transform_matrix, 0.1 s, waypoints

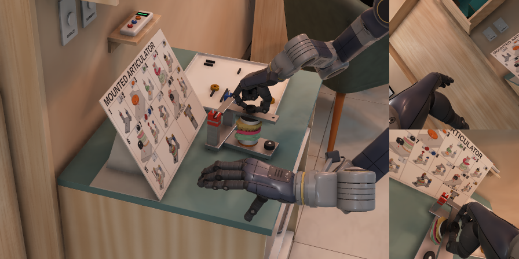R 437 -168 119, 0 0 -100, 86 -52 0, 14, tips 16 26 107, 17 66 108, 6 45 63, -10 43 56, -22 41 51. L 532 387 278, 65 -17 -74, -72 19 -67, 96, tips 15 12 123, 21 -106 124, 4 -106 125, -13 -107 122, -28 -104 102. Base. Camera 618 1324 1054, -2 -83 -56, -100 0 3
right matrix: 0.517 0.856 0.001 0.437 0.856 -0.517 -0.003 -0.168 -0.002 0.002 -1.000 0.119; gripper: 0.014; thumb: 0.016 0.026 0.107; index: 0.017 0.066 0.108; middle: 0.006 0.045 0.063; ring: -0.010 0.043 0.056; little: -0.022 0.041 0.051
left matrix: -0.257 -0.719 0.646 0.532 -0.966 0.189 -0.174 0.387 0.003 -0.669 -0.743 0.278; gripper: 0.096; thumb: 0.015 0.012 0.123; index: 0.021 -0.106 0.124; middle: 0.004 -0.106 0.125; ring: -0.013 -0.107 0.122; little: -0.028 -0.104 0.102
base: 0.000 0.000 0.000

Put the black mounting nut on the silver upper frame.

right matrix: 0.372 0.928 -0.001 0.438 0.928 -0.372 0.001 -0.168 0.001 -0.001 -1.000 0.121; gripper: 0.019; thumb: 0.016 0.022 0.107; index: 0.017 0.070 0.109; little: -0.021 0.041 0.051
left matrix: -0.257 -0.714 0.652 0.532 -0.967 0.187 -0.175 0.386 0.003 -0.675 -0.738 0.278
